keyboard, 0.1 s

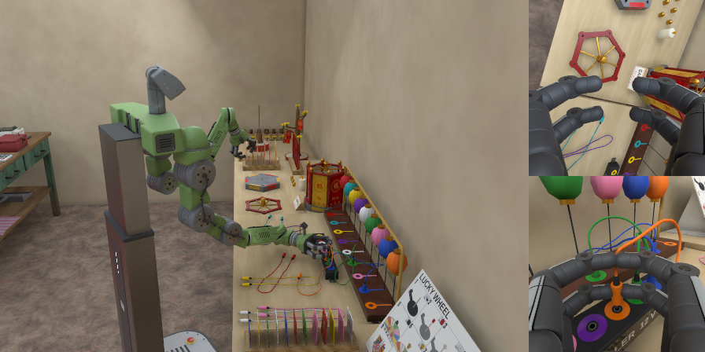R 261 936 1682, 80 -3 -60, -60 1 -80, 0, tips 19 -7 130, 18 6 131, -18 10 128, -18 -11 128. L -92 721 2294, 34 86 39, 80 -48 36, 28, tips 18 22 131, 18 -22 131, -18 -22 131, -18 22 131. Base. Camera 1019, 0 34 94, 100 0 0

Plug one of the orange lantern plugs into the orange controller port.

R> f3
